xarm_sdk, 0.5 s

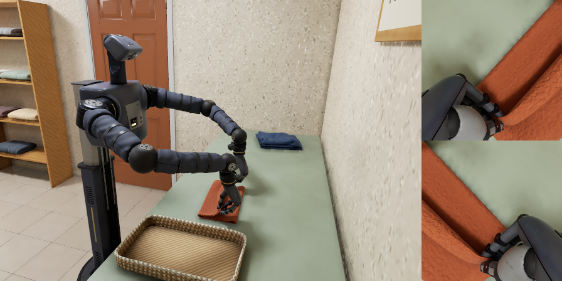R 566 -131 53, -53 -1 -85, 81 27 -52, 0, tips 15 37 125, 21 52 126, 4 52 125, -13 47 122, -28 49 110. L 554 113 54, -54 -2 -84, -83 22 52, 0, tips 16 -38 125, 23 -51 126, 4 -50 124, -12 -47 121, -27 -48 109. Base. Camera 783 -1121 691, -25 91 -33, 96 27 2
right.set_servo_cartesian([565.6, -130.7, 53.0, -148.5, -7.6, 103.6])
right.set_gripper_position(0)
right.move_thumb(15.0, 37.2, 125.4)
right.move_index(21.4, 51.5, 125.9)
right.move_middle(4.5, 52.1, 125.4)
right.move_ring(-12.8, 46.8, 121.8)
right.move_little(-27.8, 49.3, 109.6)
left.set_servo_cartesian([554.1, 113.4, 53.6, 148.4, -7.5, -100.4])
left.set_gripper_position(0)
left.move_thumb(16.2, -37.6, 125.1)
left.move_index(23.0, -51.1, 125.9)
left.move_middle(4.0, -49.6, 124.1)
left.move_ring(-12.4, -47.4, 121.1)
left.move_little(-27.2, -48.4, 109.5)
base.move(0.0, 0.0, 0.0)

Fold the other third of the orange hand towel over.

right.set_servo_cartesian([579.9, -130.8, 36.7, -146.6, -8.0, 103.3])
right.move_thumb(18.6, 72.6, 108.6)
right.move_index(19.1, 32.7, 117.0)
right.move_middle(4.9, 42.8, 120.7)
right.move_ring(-12.7, 47.4, 121.7)
left.set_servo_cartesian([568.3, 114.1, 36.6, 146.0, -8.0, -100.1])
left.move_thumb(19.5, -71.5, 108.4)
left.move_index(18.9, -33.0, 117.7)
left.move_middle(4.7, -43.0, 120.8)
left.move_ring(-12.4, -47.3, 121.1)
left.move_little(-27.1, -49.3, 109.4)
base.move(-0.1, 0.0, 0.0)
